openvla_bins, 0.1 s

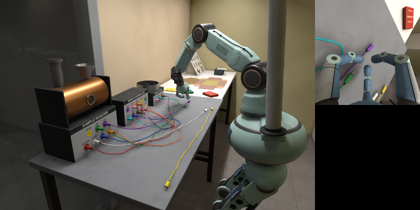R 217 -62 1571, 36 60 71, 93 -21 -30, 20, tips 0 -18 133, 16 9 132, -16 9 132. Base. Camera 534, -1 -94 -34

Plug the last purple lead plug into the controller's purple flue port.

135 135 138 128 128 128 36 128 128 128 128 128 128 128 128 128 128 128 128
